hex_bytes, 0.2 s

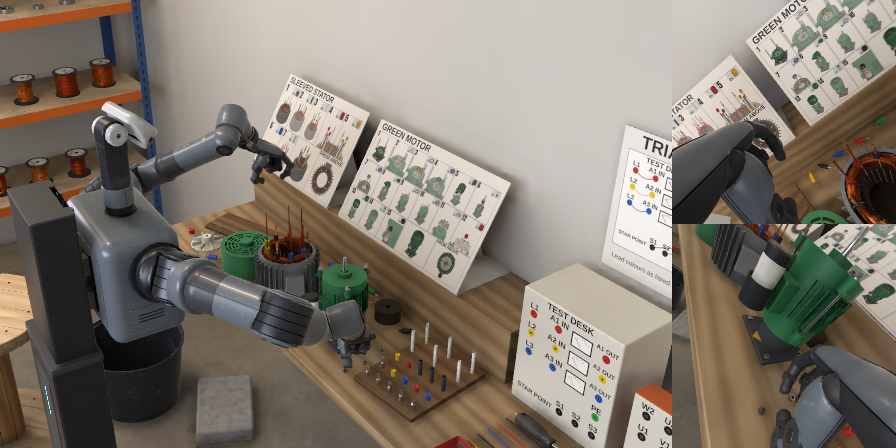R 39 1257 1616, 0 100 0, 28 0 96, 8, tips 17 29 108, 25 64 109, 6 44 75, -13 40 67. L -174 1003 2076, 0 100 0, -79 0 -62, 28, tips 17 -16 108, 27 -78 109, 6 -44 75, -13 -40 66. Base. Camera 1292, 0 48 88, 100 0 0

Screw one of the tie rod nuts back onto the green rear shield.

8027F38598047FB7F2EAA800800800800800800800800800800800800800800800800800800B3D800800800800800800800800800800800800800800800
